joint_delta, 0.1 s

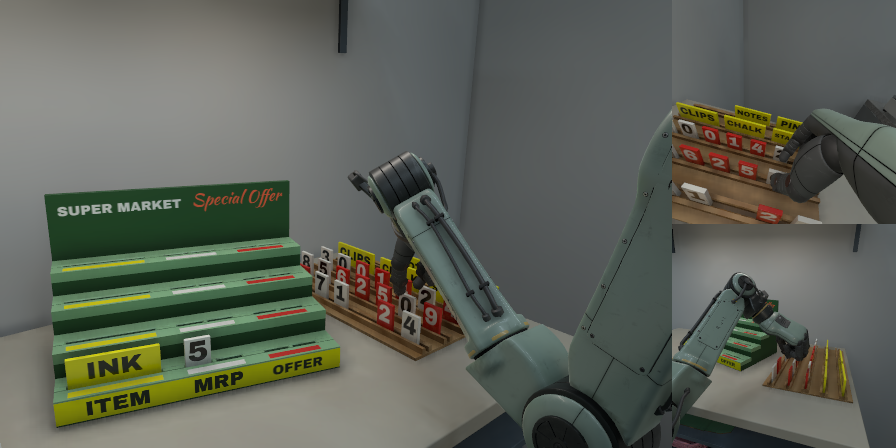R joints -15 7 124 -41 -104 80, 571 -6 80, 39 6 -92, 22 -98 3, 10, tips 19 35 148, 21 77 150, 8 53 90, -13 48 80. Torso joints 633. Base. Camera -169 424 416, 90 -35 -27, -36 -93 3

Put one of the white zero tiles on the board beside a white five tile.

R500500500500500500501t500500500i500500500m500500500r500500499 B500500500
